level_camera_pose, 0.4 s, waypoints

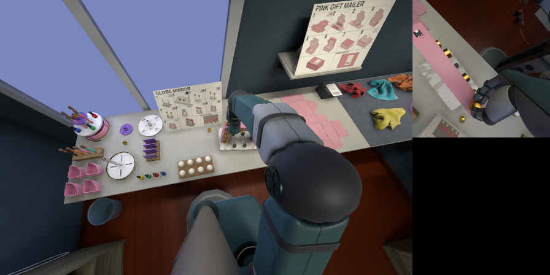R 125 633 346, -12 80 59, 16 60 -78, 14, tips 14 33 124, 24 60 125, 6 64 124. Base. Head 80 67. Camera 913, 0 92 39, 100 0 0
R531658337488580559516560422014t500500500i500500500m500500500 B500500500 E500500

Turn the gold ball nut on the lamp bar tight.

R531659337488580559516560422032t500489500i501513499m500510500
